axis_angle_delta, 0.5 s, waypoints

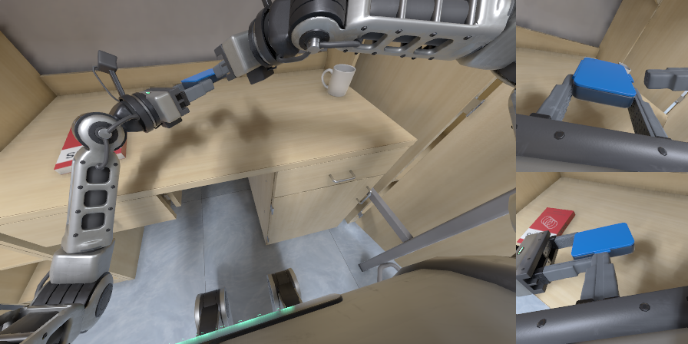R 505 -36 209, 68 55 -49, 63 -77 1, 0. L 534 19 171, 64 -77 0, -74 -62 26, 64. Camera 114 -18 348, 62 -15 -77, -24 -97 0

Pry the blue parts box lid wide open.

right position: 1.1 0.9 -2.1; rotation: 0.60 -0.80 0.02 2.4
left position: 0.0 0.0 0.1; rotation: -0.66 0.75 0.00 6.6; gripper: 5.4
